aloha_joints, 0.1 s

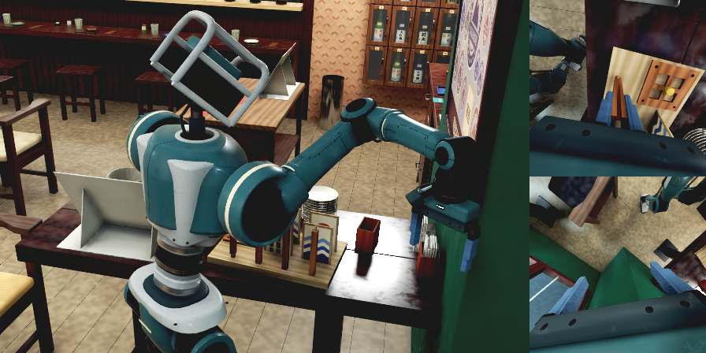R joints 116 -3 78 106 61 94 73, 257 -524 1202, 0 0 -100, 0 100 0, 110. L joints 58 68 -83 131 65 -80 5, 314 250 903, 1 0 -100, 86 52 1, 18. Torso joints 463. Base. Camera -639 -1062 1800, 58 70 -41, 78 -63 3
[1.004, 1.180, -1.442, 2.278, 1.141, -1.404, 0.092, 0.16, 2.028, -0.049, 1.368, 1.851, 1.072, 1.643, 1.273, 1.00, 0.463, 0.000, 0.000, 0.000]

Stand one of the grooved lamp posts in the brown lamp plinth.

[1.074, 1.225, -1.378, 2.323, 1.255, -1.478, 0.069, 0.01, 2.028, -0.049, 1.368, 1.851, 1.072, 1.643, 1.273, 1.00, 0.463, 0.000, 0.000, 0.000]
